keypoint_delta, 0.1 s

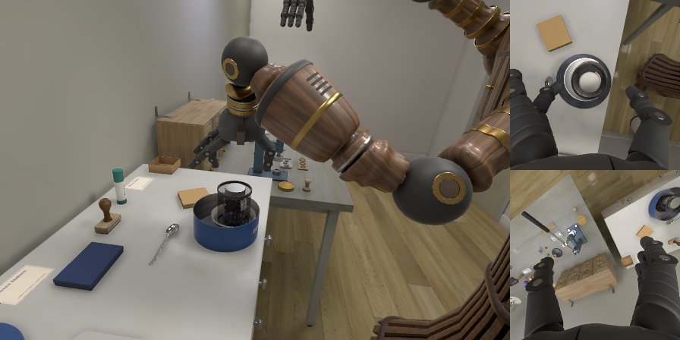R 133 -71 944, 0 100 0, -51 0 -86, 126, tips 0 -75 145, 23 74 147, 0 74 147, -23 74 147. L -14 241 574, 0 93 38, 100 0 -1, 97, tips 0 58 145, 23 -101 130, 0 -57 147, -23 -102 129. Camera 1274, 3 40 91, 100 -7 0

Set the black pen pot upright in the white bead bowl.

R502499498500499499500499500 L536475489506500501497501501t500500500i500499499m500500500r500500500
